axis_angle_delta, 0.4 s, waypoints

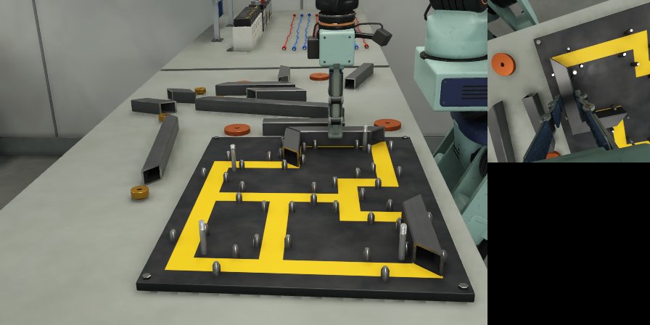R 295 253 905, 0 -4 -100, 0 100 -4, 30. Base. Camera 324 1313 1251, 13 -92 -37, -99 -12 -5

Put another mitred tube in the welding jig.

position: 0.0 0.0 -0.3; gripper: 4.5
base: 0.0 0.1 0.0
